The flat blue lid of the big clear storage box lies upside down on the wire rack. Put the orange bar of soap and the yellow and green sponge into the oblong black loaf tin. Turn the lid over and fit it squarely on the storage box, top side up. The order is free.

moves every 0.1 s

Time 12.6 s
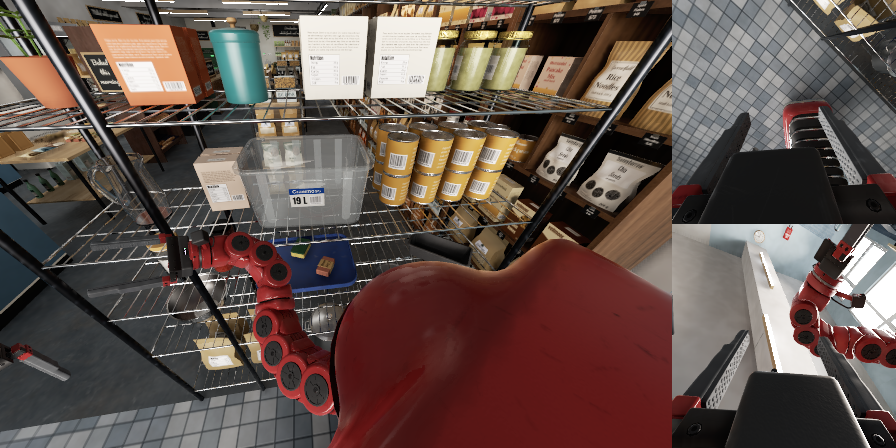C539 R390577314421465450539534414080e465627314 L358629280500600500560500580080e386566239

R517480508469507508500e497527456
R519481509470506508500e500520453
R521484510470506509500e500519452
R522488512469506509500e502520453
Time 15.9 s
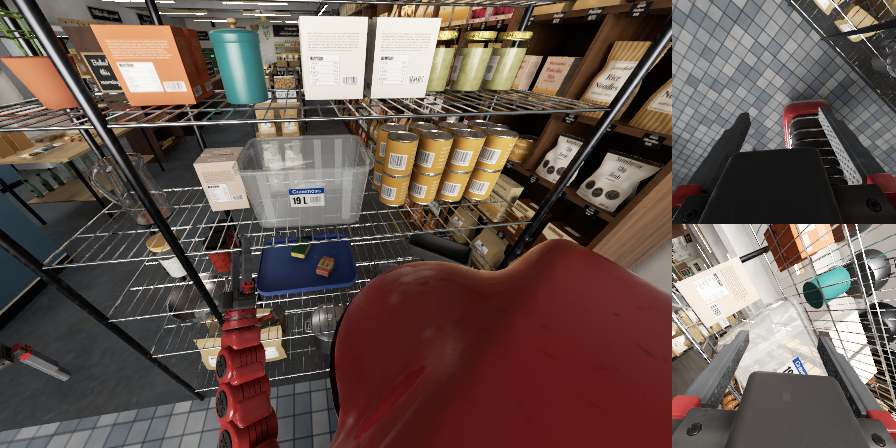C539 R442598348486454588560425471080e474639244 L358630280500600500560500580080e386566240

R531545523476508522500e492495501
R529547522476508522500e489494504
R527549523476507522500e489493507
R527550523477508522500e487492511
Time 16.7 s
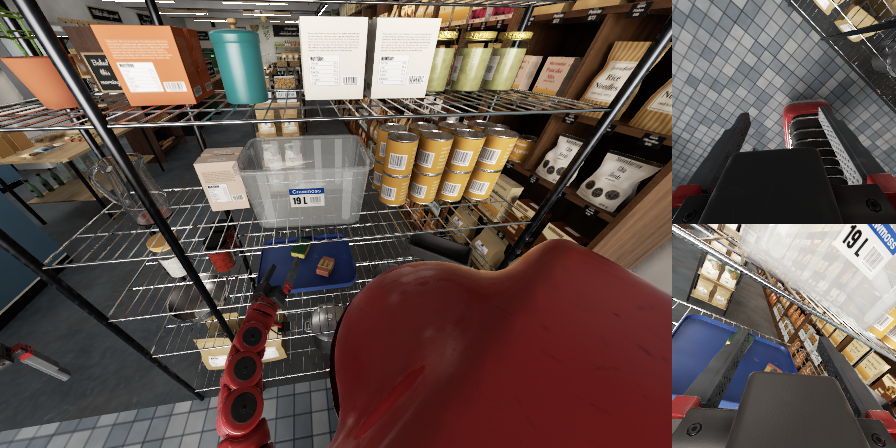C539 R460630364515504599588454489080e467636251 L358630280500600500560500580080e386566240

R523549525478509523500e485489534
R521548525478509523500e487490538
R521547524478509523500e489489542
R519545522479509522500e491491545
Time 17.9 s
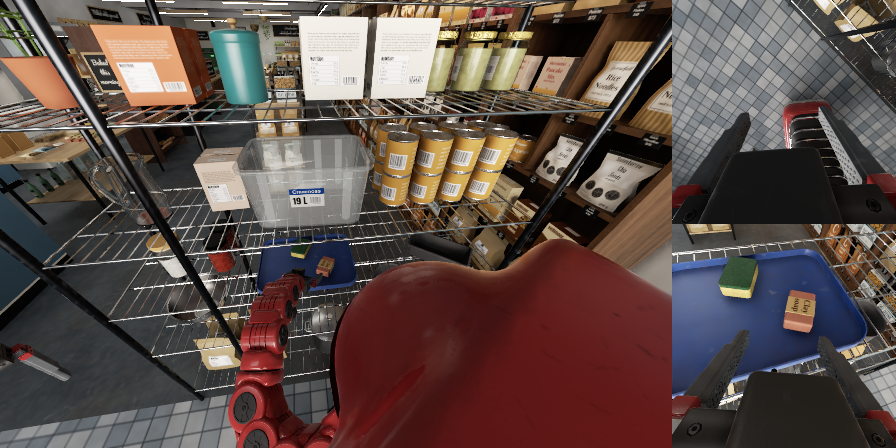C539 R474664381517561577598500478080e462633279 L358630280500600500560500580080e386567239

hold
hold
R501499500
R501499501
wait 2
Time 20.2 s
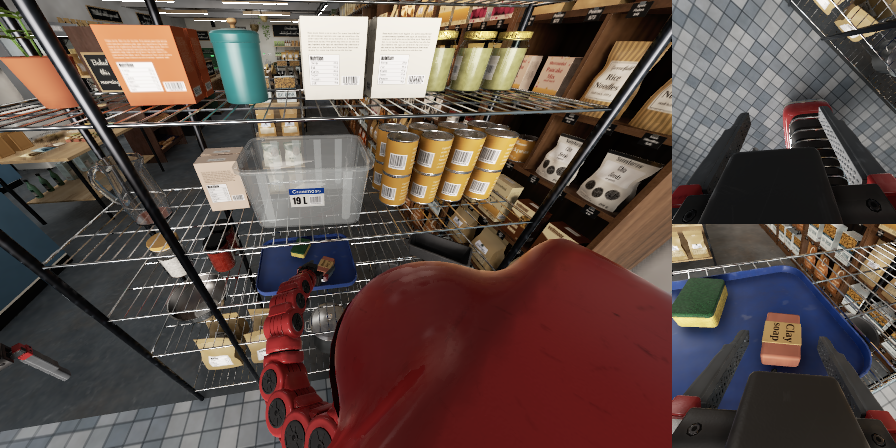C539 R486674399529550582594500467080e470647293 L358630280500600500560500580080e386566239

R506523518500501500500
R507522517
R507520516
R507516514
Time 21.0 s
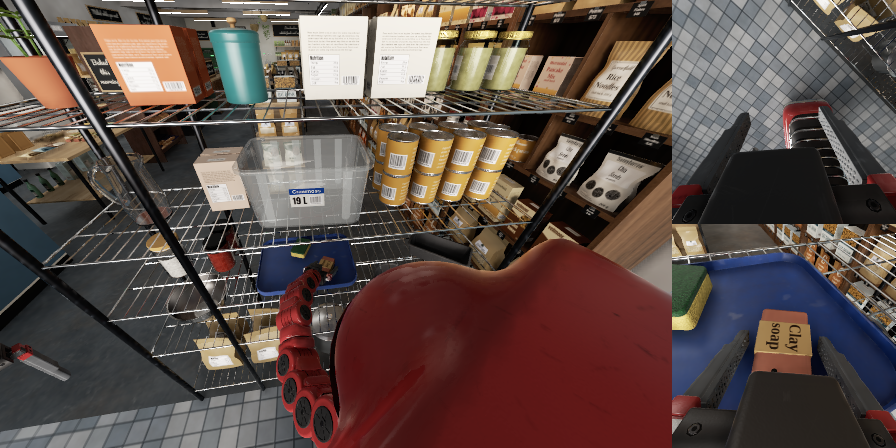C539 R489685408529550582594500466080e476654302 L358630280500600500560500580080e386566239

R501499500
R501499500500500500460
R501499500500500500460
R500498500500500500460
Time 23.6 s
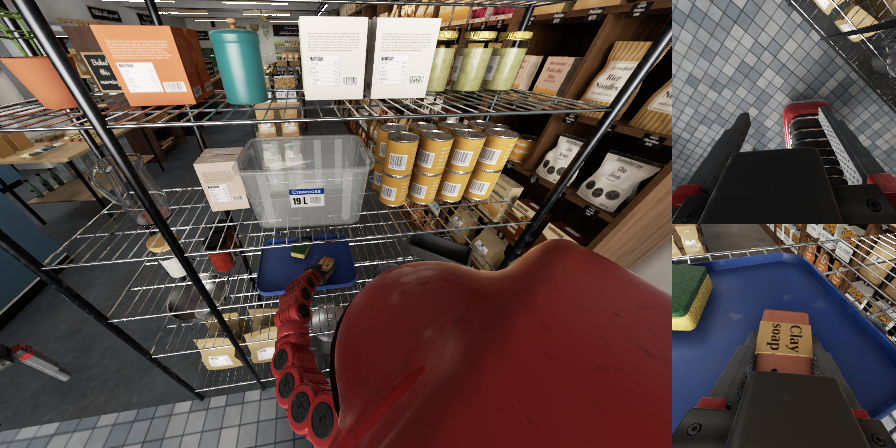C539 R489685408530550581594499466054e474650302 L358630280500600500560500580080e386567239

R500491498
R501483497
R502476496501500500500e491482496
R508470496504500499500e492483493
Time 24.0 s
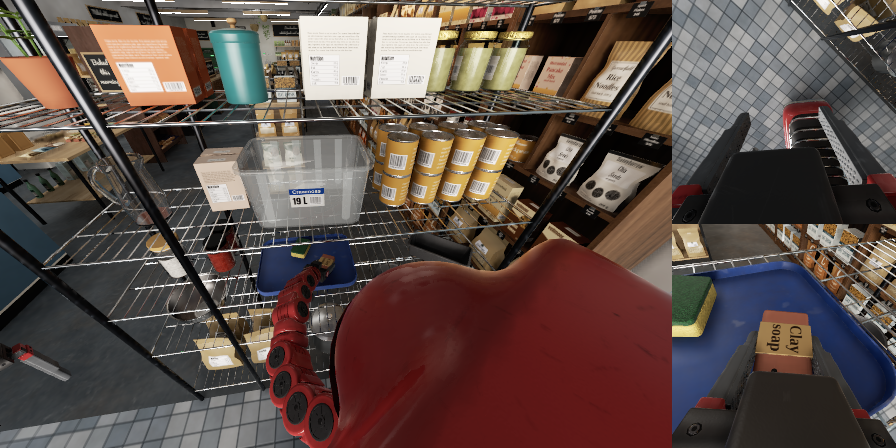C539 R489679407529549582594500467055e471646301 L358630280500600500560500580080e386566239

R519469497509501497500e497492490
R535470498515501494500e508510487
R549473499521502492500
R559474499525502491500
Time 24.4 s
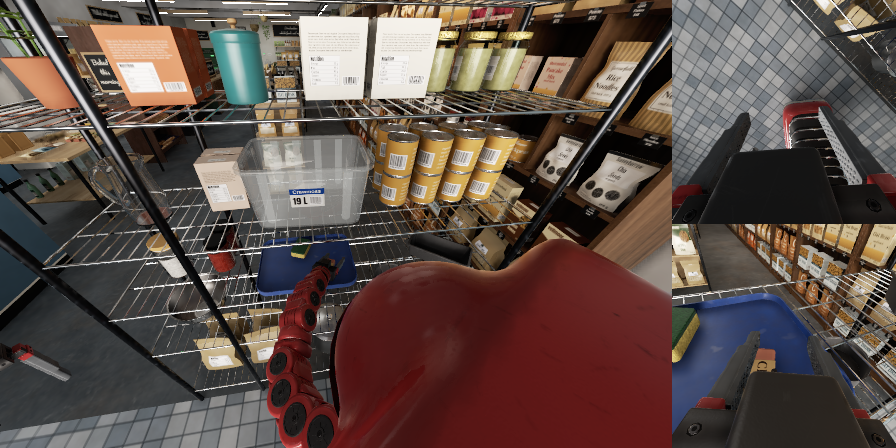C539 R501669407533532589594499465048e473646297 L359630280500600500560500580080e386567239

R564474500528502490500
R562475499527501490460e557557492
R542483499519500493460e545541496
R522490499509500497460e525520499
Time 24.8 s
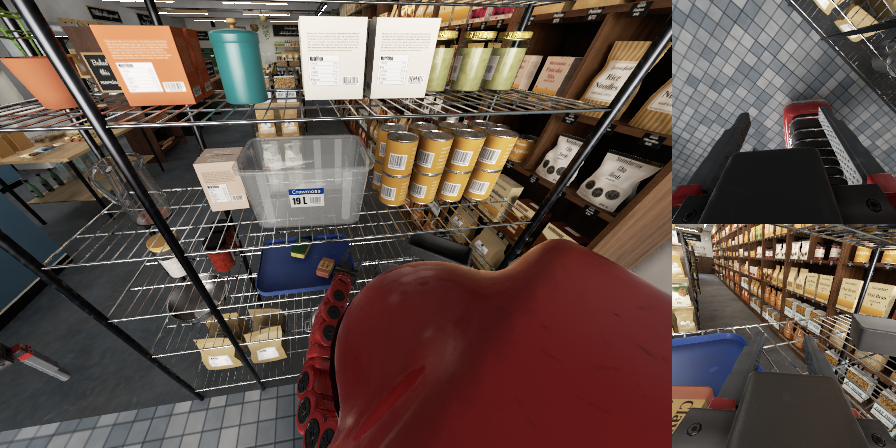C539 R520662407536503593593500464038e488662293 L358630280500600500560500580080e385567239

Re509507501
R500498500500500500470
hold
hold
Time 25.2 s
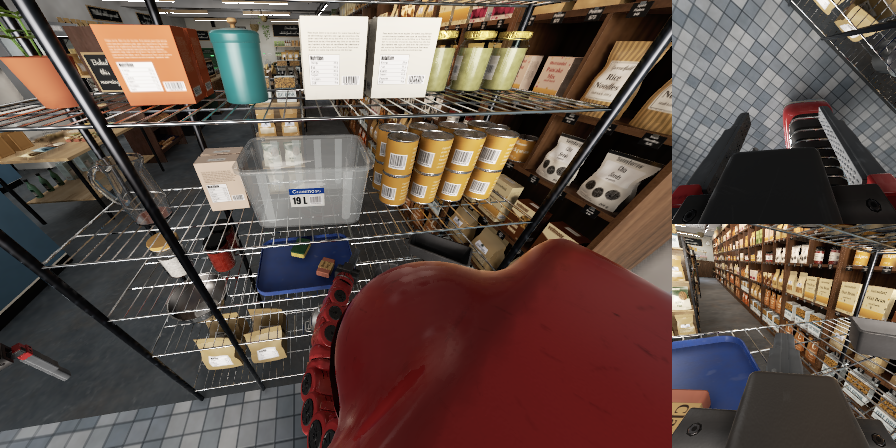C539 R520661407536502593593500464000e491664294 L358630280500600500560500580080e386566239

R495501498498500501540
R486504496495500502540
R471508492490500504540
R459510489486499505540
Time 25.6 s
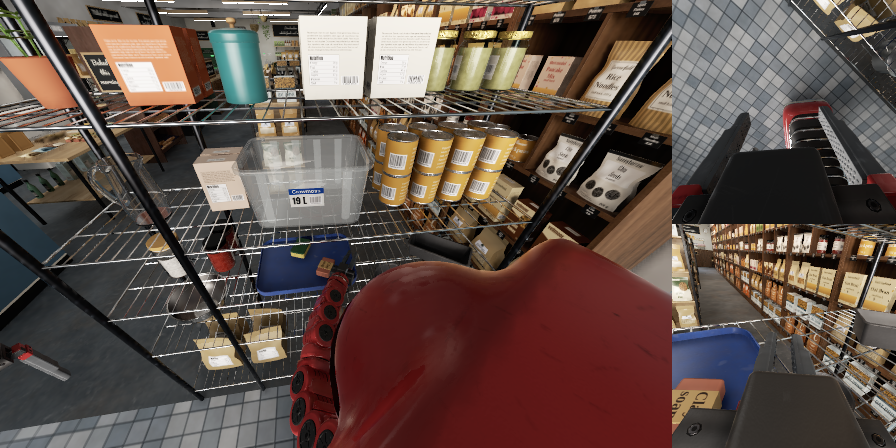C539 R514664405536511593593500464023e485660293 L358630280500600500560500580080e385566239

R450511485482498506540e457458492
R448510482480497507540e464460492
R448510479479497508535e471466492
R451509479479496508500e477471494
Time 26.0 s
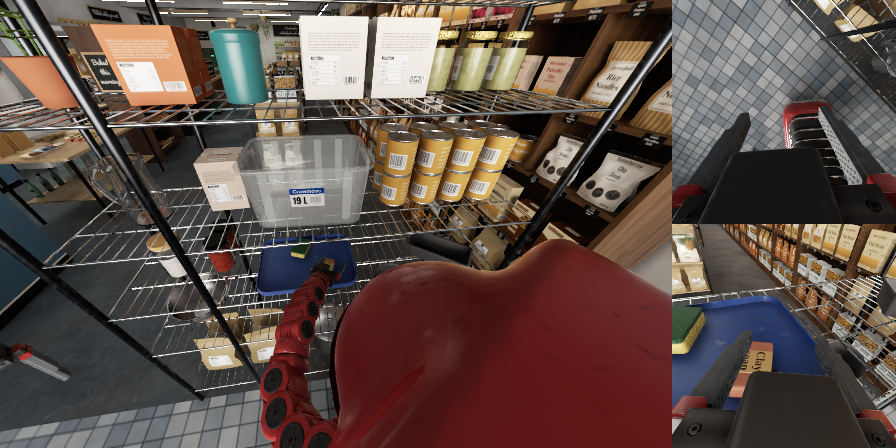C539 R495668399531535588594499467080e471646289 L358630280500600500560500580080e386567239

R460507481482496507500e484480496
R471506485486496505500e491490499
R484502491
hold
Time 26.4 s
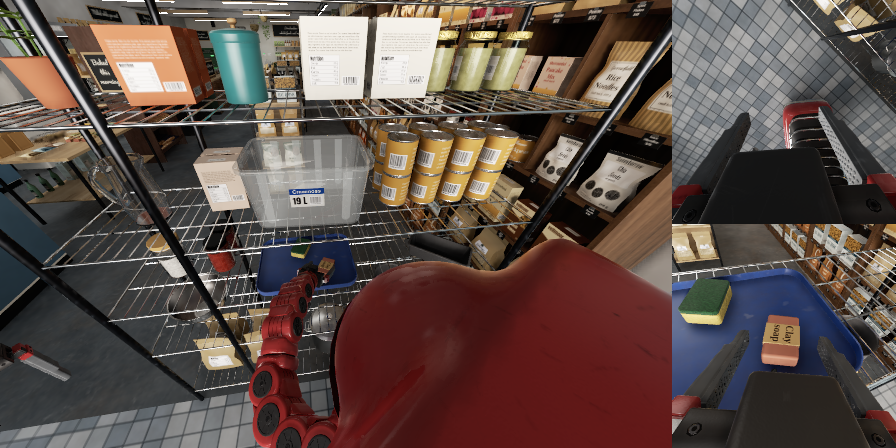C539 R485670394525550583596500471080e467640288 L359630280500600500560500580080e386567239

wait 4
R502499500
hold
R502499500
hold
hold
R502503502
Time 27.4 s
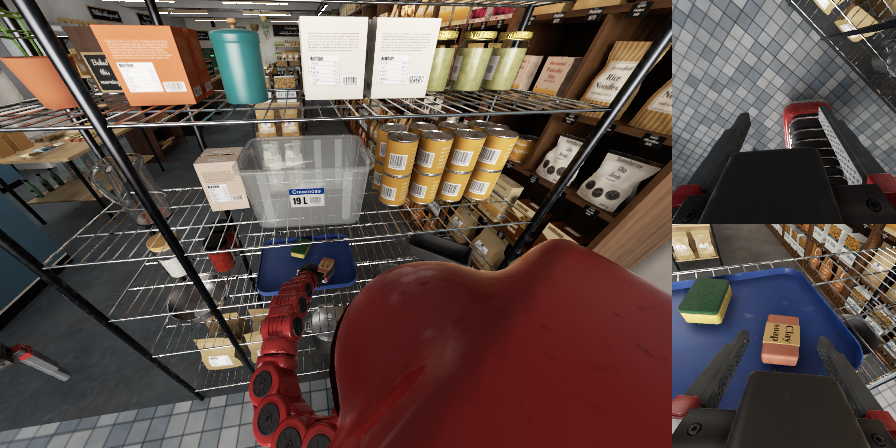C539 R485670395525550583596500471080e467640288 L358630280500600500560500580080e386567239

R502508506500501500500e505513508
R504516511
R505522515500502500500
R506525517
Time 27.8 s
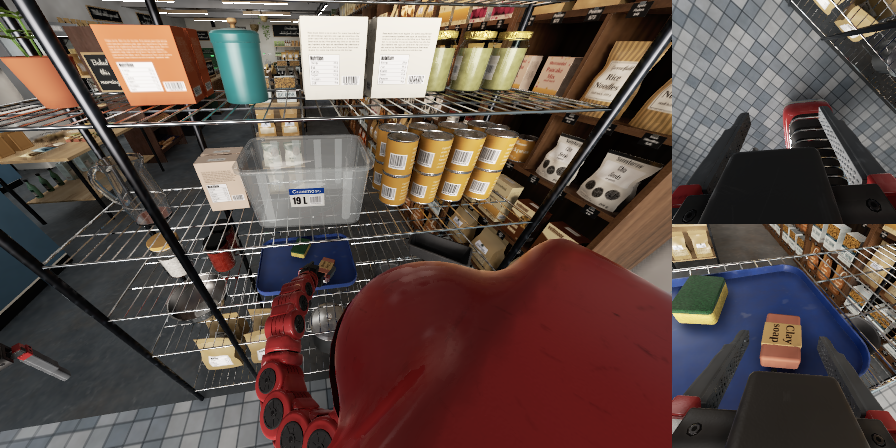C539 R486674398527549583595500469080e469645292 L358630280500600500560500580080e386567239

R507523518
R507519517499500501500
R506516516
R505511513
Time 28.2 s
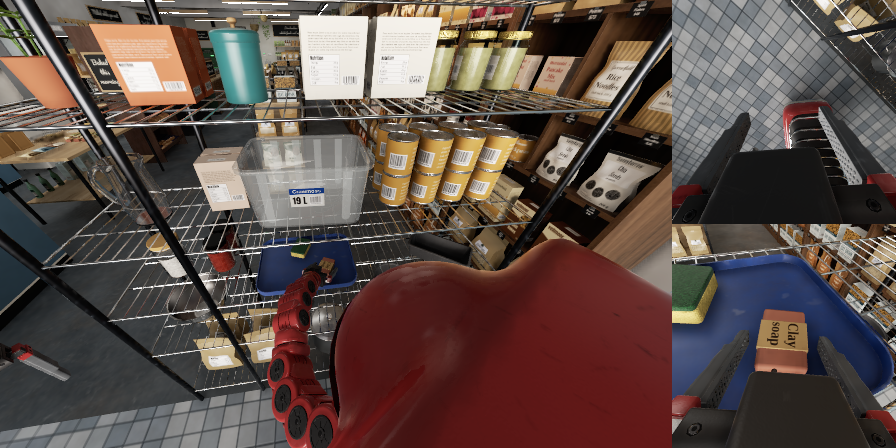C539 R488682404528550582595500468080e473650298 L358630280500600500560500580080e386567239

R504508509
R502504504
hold
hold
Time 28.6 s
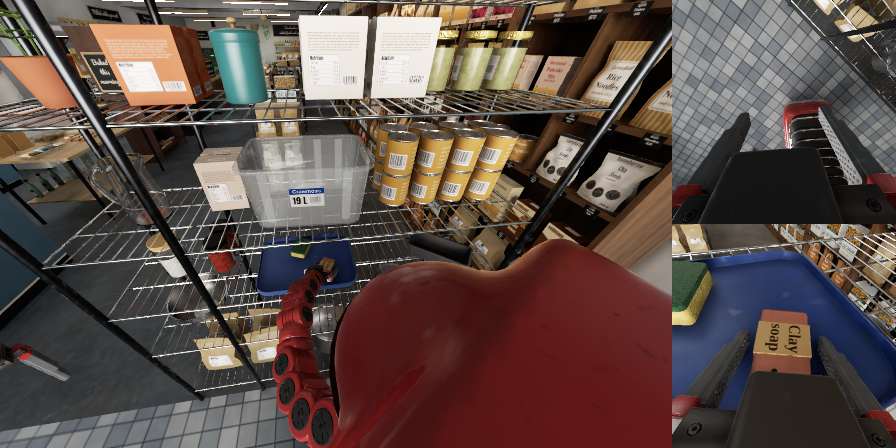C539 R489685407527550582595500469080e475651301 L358630280500600500560500580080e386566239

R501498499500500500460
R501498500500500500460
R501498500500500500460
R501499500500500500460
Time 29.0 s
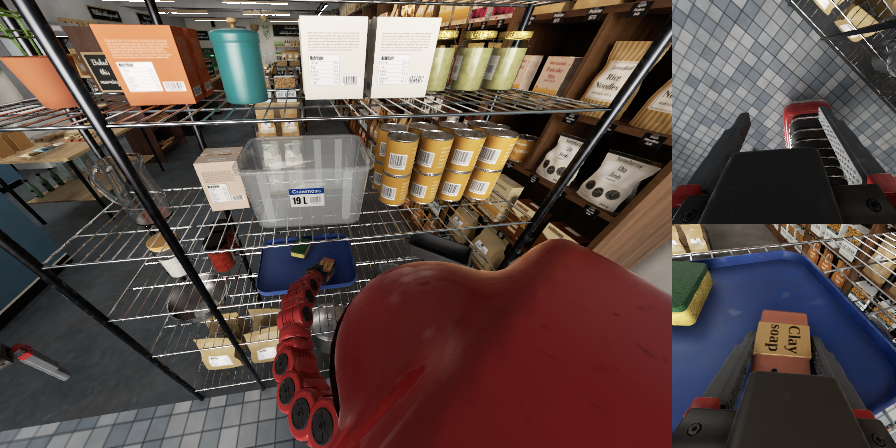C539 R489685407527551582595500469055e475651301 L358630280500600500560500580080e386567239

R501499499500500500460
R501499499500500500490
R500499499500500500490
R500499499500500500490
hold
hold
R501499500
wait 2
R501495499
R500489498
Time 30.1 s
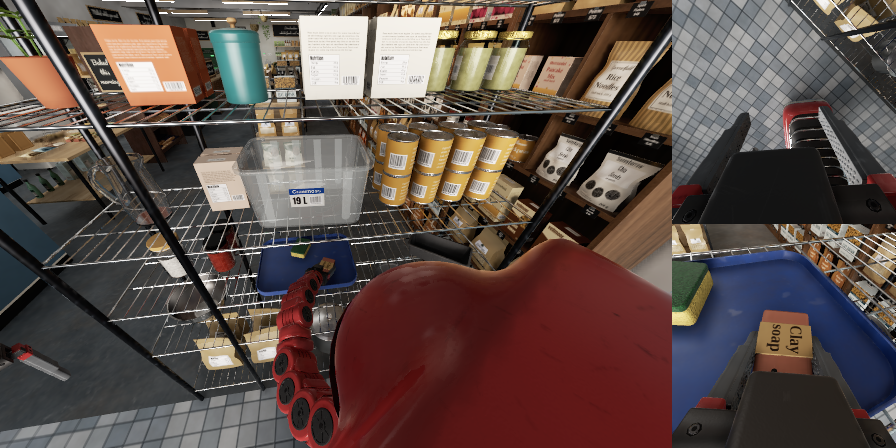C539 R489684407527551582595500469054e474651301 L358630280500600500560500580080e386566239

R500479497501500500500
R501472496502500500500
R506468496507499498500
R513468497512498497500
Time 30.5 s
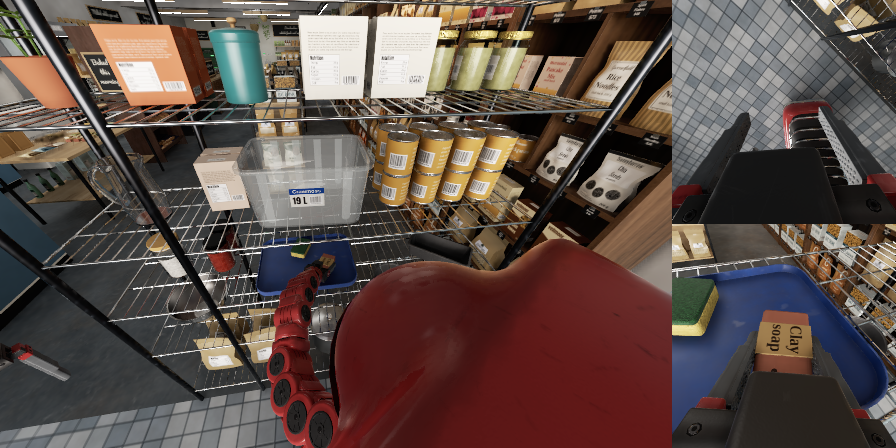C539 R489676406527549583595500469054e472647299 L358630280500600500560500580080e386566239

R523468498520497495500
R531470499526496493500
R533472498529495492500
R532473498529495492500
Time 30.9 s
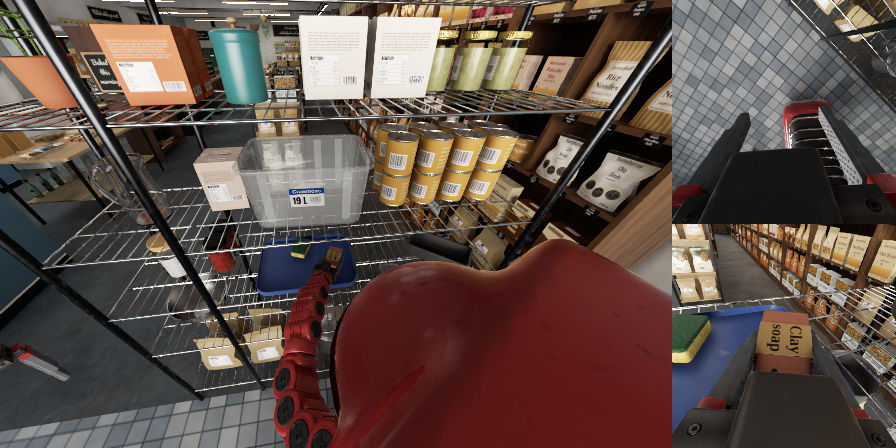C539 R499666406526522594596501473054e478654292 L358630280500600500560500580080e386567239

R532478497526495493500
R533480498523495494500
R534481500517495496500e562531501
R533486501e533511502
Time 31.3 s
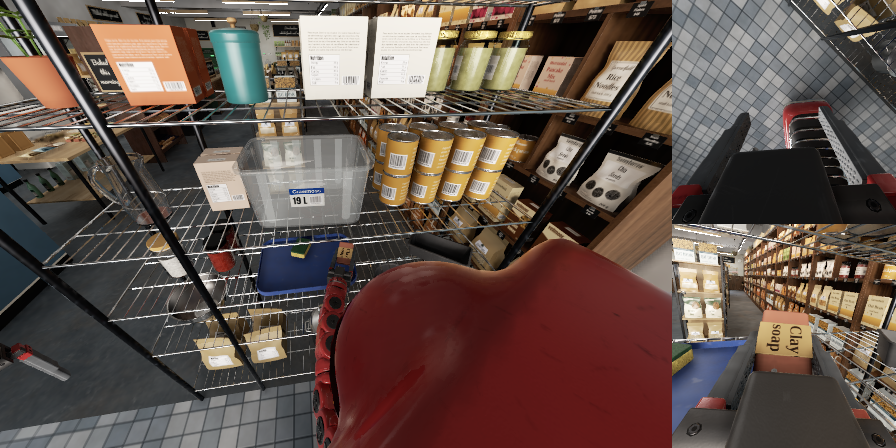C539 R509659405520493598598500480054e500670289 L358630280500600500560500580080e386566239

R532494501502498500500e503497501
R530498500e484488504
R530496500499499500500e470478511
R533495501498499500500e467467520
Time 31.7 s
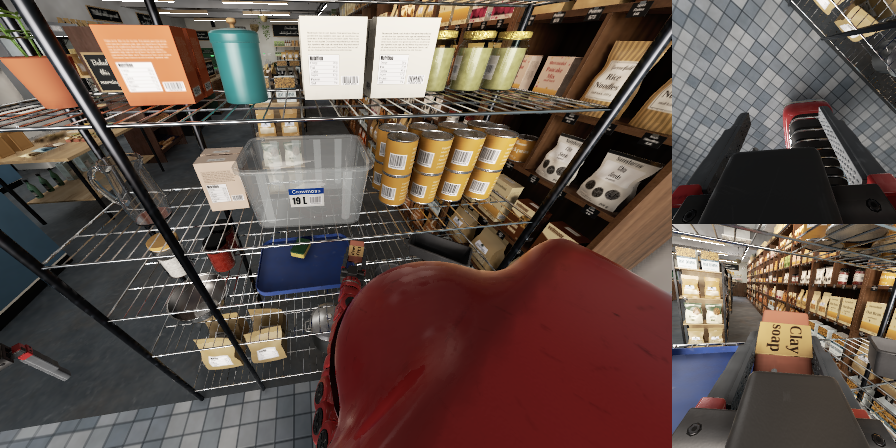C539 R520657406518491598598500481054e497667290 L358630280500600500560500580080e386566239

R537497503495499501500
R538499504494498502500
R545502504492498502500
R554503504490498502500e524483530
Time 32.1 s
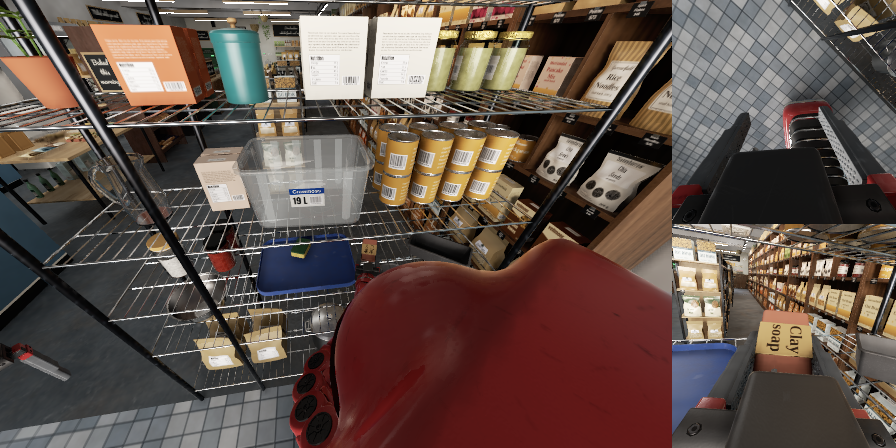C539 R533657407517498598598500483054e492656299 L358630280500600500560500580080e386567239

R563503505488498502500
R567503505487499503500e545490532
R569504504487500504500e550492530
R569504505487502505500
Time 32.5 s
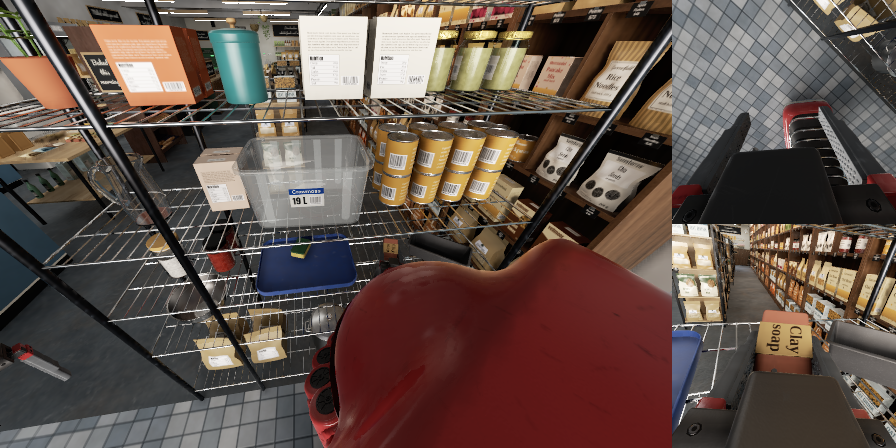C539 R555659409515513598599500485054e507652310 L358630280500600500560500580080e386567239

R570505505486504506500
R568505507485505507500
R567504508485506507500
R567503509485506508500
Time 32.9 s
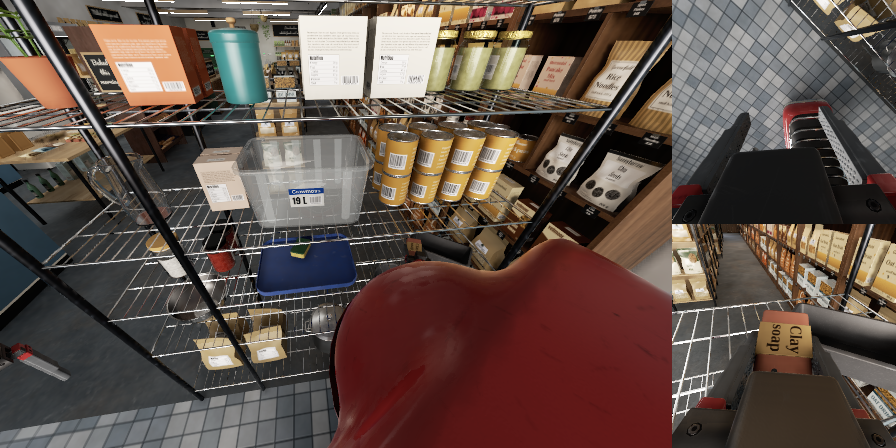C539 R579661412518531593598505479054e526646320 L358630280500600500560500580080e385566239

R565503507486507507500
R559504506486506507500
R548503505489505506500
R536502504492503504500
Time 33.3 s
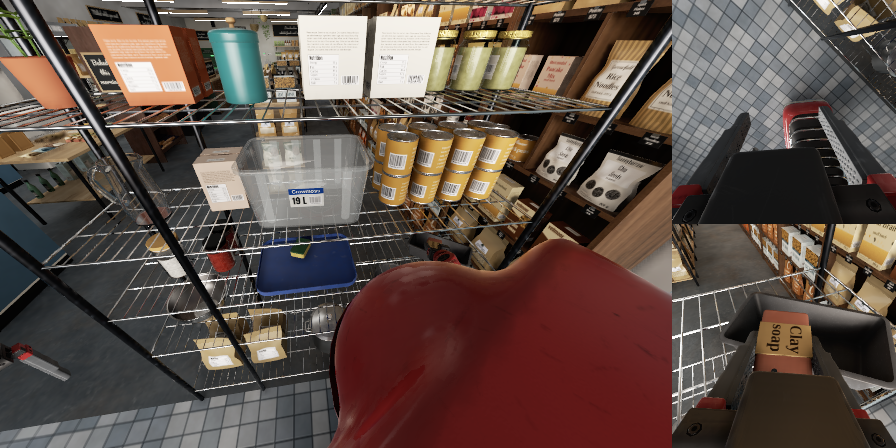C539 R601663415522548585595509470054e547640326 L358630280500600500560500580080e385566239

R520501502495502503500
R509499500
hold
hold
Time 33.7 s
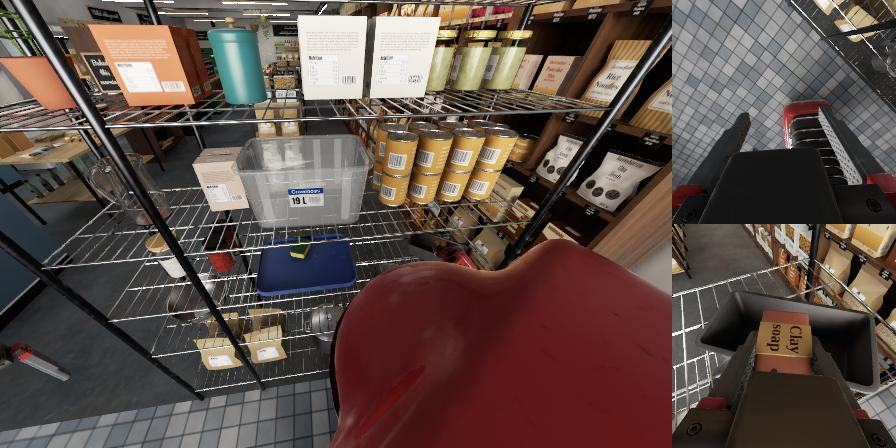C539 R606664415523552582594510468054e554638327 L358630280500600500560500580080e385566239

R499497500
hold
hold
hold
R499497498
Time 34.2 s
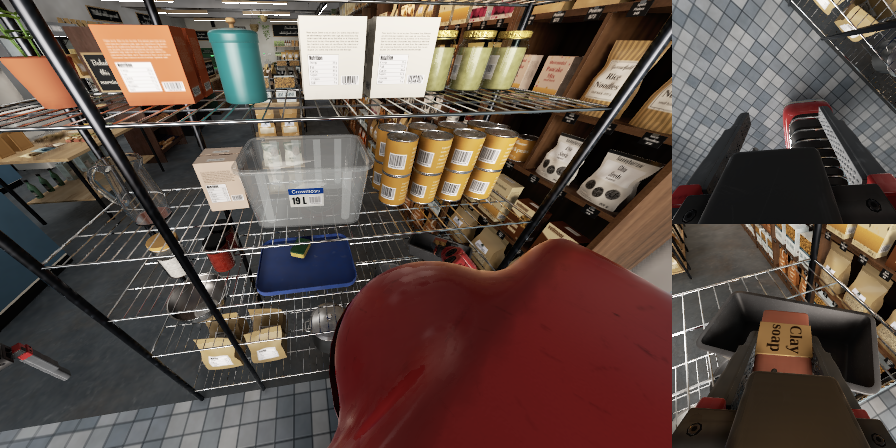C539 R606664415522552582594510468054e554638327 L358630280500600500560500580080e385566239

hold
hold
hold
R503500501
R508501502498501501500
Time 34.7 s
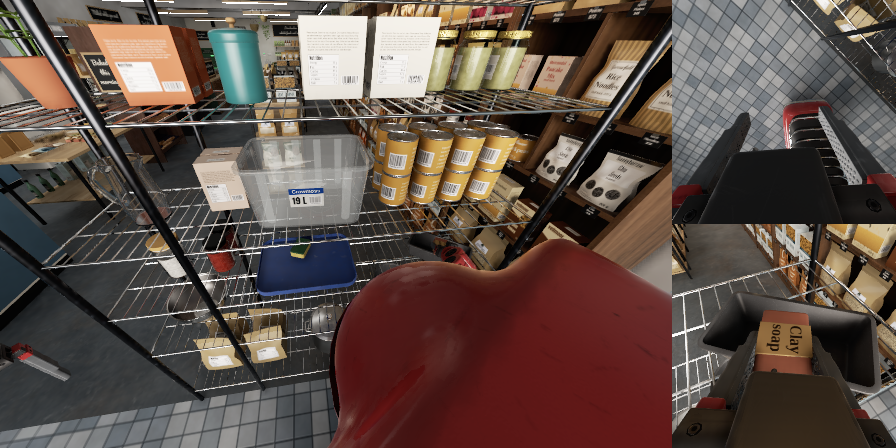C539 R606664415522552582594510468054e554638327 L358630280500600500560500580080e385566239

R517502505496501502500
R524503507495502502500
R527506508494502503500e539487506
R527509508494503503500e537488507
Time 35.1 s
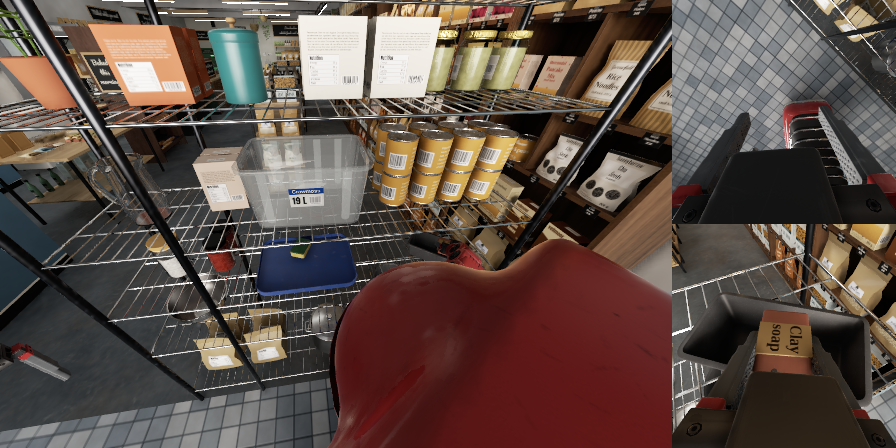C539 R613666418523557579593511466054e564634328 L358630280500600500560500580080e385567239

R522513507
R516517505498502502500
R508521503499501501500
R503522501
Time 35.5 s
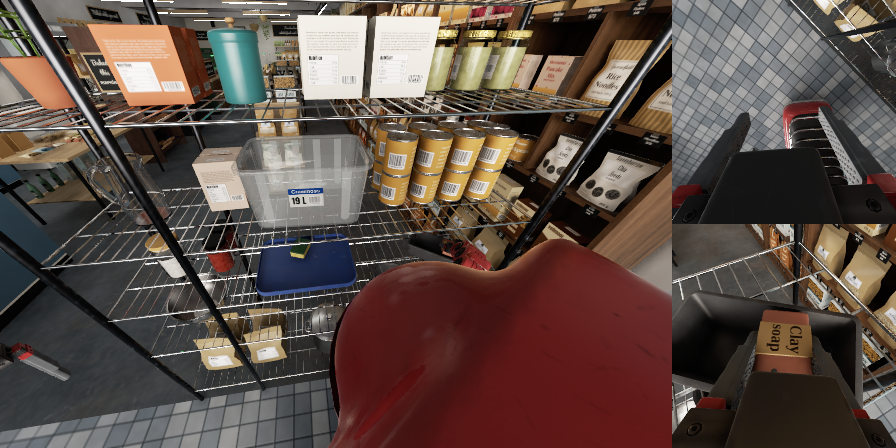C539 R619671421523561576592511463054e574631329 L358630280500600500560500580080e385566239

R501521500
R501518500
R501513500
R501508499500500500510
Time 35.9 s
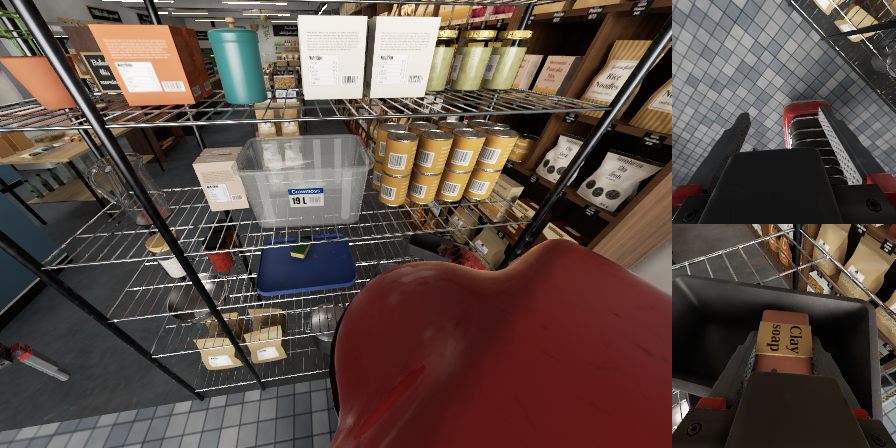C539 R620679422523561576592511463054e576633329 L358630280500600500560500580080e385566239

R500504498
hold
hold
R500499499
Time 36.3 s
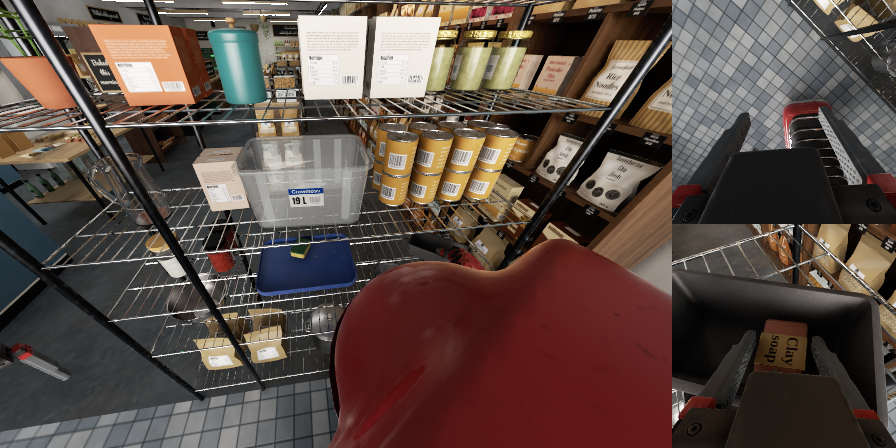C539 R620680422523561576592511463064e576633329 L358630280500600500560500580080e385566239

hold
hold
hold
R500493498
R499487497
